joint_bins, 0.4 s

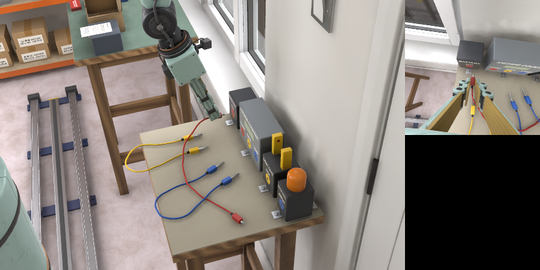R joints 50 58 119 49 -17 -9, 439 -612 876, -1 -34 -94, -100 0 1, 13. Torso joints 327. Camera -681 -358 1758, 75 -15 -65, -25 -97 -7

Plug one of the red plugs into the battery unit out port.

126 134 119 140 130 116 0 128
